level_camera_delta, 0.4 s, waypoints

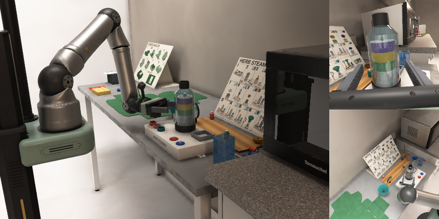R 17 363 1282, 78 -9 -61, -62 0 -79, 85. Base. Camera 491, -1 28 96, 100 4 0

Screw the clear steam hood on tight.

R490478501528501534500
